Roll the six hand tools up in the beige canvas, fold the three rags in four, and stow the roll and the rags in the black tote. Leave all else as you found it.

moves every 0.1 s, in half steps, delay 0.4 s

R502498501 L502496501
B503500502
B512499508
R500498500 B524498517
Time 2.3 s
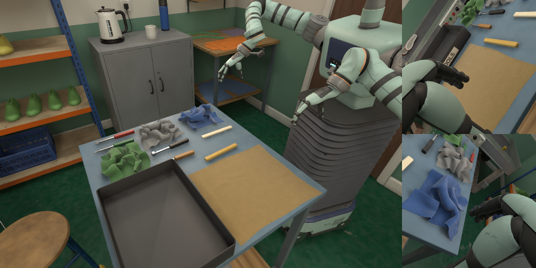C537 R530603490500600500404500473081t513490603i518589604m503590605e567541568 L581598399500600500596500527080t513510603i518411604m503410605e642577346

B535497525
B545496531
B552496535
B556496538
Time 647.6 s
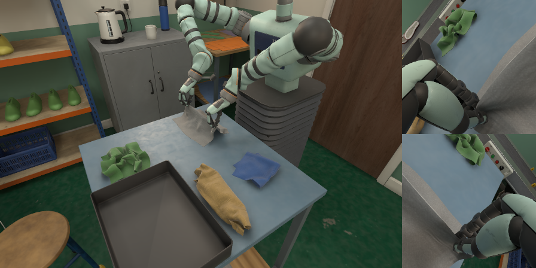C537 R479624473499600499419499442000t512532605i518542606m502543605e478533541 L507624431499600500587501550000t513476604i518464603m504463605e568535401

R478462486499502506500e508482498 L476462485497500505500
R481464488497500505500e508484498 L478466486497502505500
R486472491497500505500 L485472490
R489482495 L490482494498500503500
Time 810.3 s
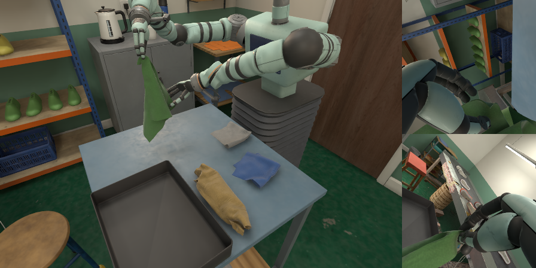C537 R452553419500593462499462407000t513543603i518554604m504533602e470560515 L466599430428553455553500415030t513482604i518439605m504439605e558539387

Lt500496500i500505500m500505500
Lt500496500i500505500m500505500
Lt499496500i500505500m500505500
Lt499496500i500505500m500505500
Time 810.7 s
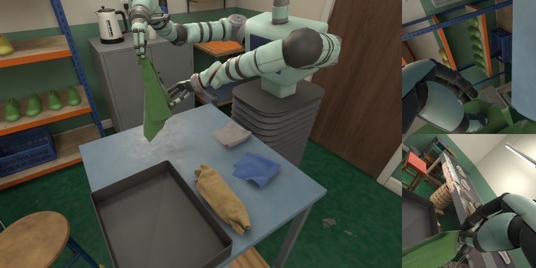C537 R452553419500593462499462407000t513543603i518554604m504533602e470560515 L466599430428553455553500415021t513477604i518444605m504444605e558539387

Lt500496500i500505500m500505500
Lt500496500i500505500m500505500
Lt500495500i500506500m500505500
Lt500495500i500506499m500505500
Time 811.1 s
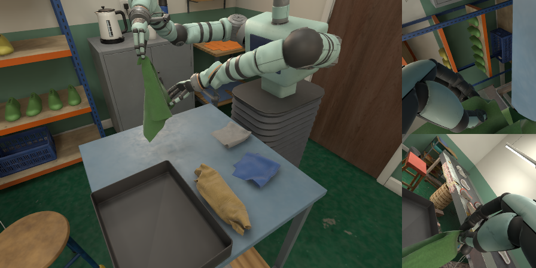C537 R452553419500593462499462407000t513543603i518554604m504533602e470560515 L466599430428553455553500415010t513473604i518450605m504451605e558539387

Lt500495500i500506499m500506500
Lt500493499i500506498
Lt501490497i499507498m500504498
Lt502477491i498514494m501508495
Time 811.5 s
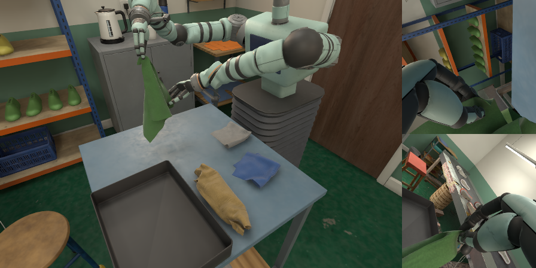C537 R452553419500593462499462407000t513543603i518554604m504533602e470560515 L466599430428553455553500415000t513468605i518455606m504457606e558539387

Lt504468484i497520490m501512493
Lt504467483i497522489m501512493
hold
hold
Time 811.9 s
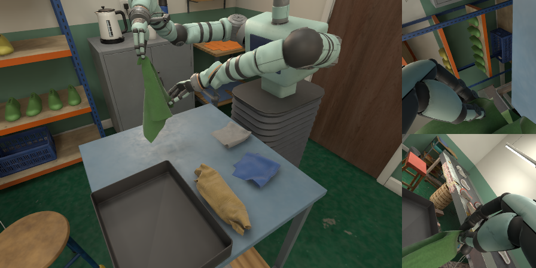C537 R452553419500593462499462407000t513543603i518554604m504533602e470560515 L466599430428553455553500415000t513469606i518458606m503459607e558539387

hold
hold
hold
hold
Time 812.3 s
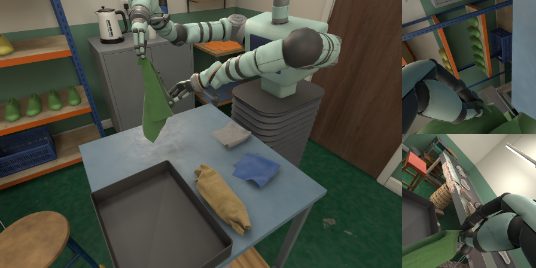C537 R452553419500593462499462407000t513543603i518554604m504533602e470560515 L466599430428553455553500415000t513466605i518460605m504460606e558539387

hold
hold
hold
hold
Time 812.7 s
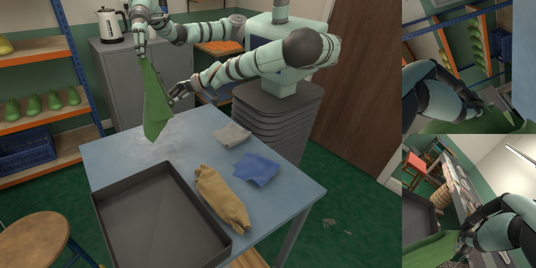C537 R452553419500593462499462407000t513543603i518554604m504533602e470560515 L466599430428553455553500415000t513466605i518460605m503461606e558539387

hold
hold
hold
hold
